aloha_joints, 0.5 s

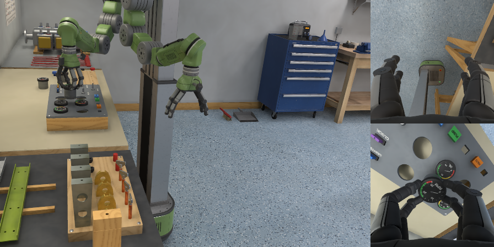R joints -52 12 34 70 108 161 36, 370 175 150, 0 -1 -100, -56 83 -1, 39, tips 20 -27 145, 18 28 146, -18 27 145, -18 -27 146. L joints 100 -7 70 51 60 -148 139, 4 633 168, 0 0 -100, 100 -3 0, 126, tips 18 74 147, 18 -74 147, -18 -74 147, -18 74 147. Torso joints 822. Base. Camera 599 1803 647, -42 -83 -37, -90 42 9
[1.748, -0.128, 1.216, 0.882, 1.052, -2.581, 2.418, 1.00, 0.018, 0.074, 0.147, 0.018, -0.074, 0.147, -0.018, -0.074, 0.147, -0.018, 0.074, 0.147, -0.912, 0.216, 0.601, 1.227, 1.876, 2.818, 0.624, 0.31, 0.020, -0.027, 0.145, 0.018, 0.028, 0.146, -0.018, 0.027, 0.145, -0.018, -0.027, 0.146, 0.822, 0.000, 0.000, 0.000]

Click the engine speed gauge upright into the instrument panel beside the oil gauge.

[1.749, -0.133, 1.221, 0.883, 1.055, -2.585, 2.420, 1.00, 0.018, 0.074, 0.147, 0.018, -0.074, 0.147, -0.018, -0.074, 0.147, -0.018, 0.074, 0.147, -1.069, 0.565, 0.236, 1.156, 2.119, 2.548, 0.984, 0.20, 0.018, 0.010, 0.127, 0.020, -0.024, 0.114, -0.016, -0.024, 0.113, -0.017, 0.024, 0.115, 0.822, 0.000, 0.000, 0.000]
